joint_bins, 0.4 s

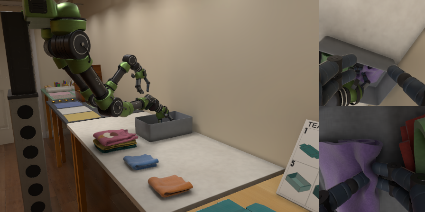R joints -31 30 60 -44 -47 -126, 697 61 29, 31 -3 -95, -95 7 -31, 3, tips 0 -11 142, 12 8 143, -12 10 144. L joints 6 26 112 -3 -92 -163, 634 266 261, 14 -14 -98, 93 36 8, 41, tips 0 30 146, 12 -28 147, -12 -29 147. Torso joints 624. Base. Camera -128 -1389 538, 46 86 -21, 88 -47 -3

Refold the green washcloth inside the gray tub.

129 133 132 137 123 108 0 128 128 128 128 128 128 128 128 128 128 128 129 128 128 128 83 128 128 128 128 128 128 128 128 128 128 128 128 128
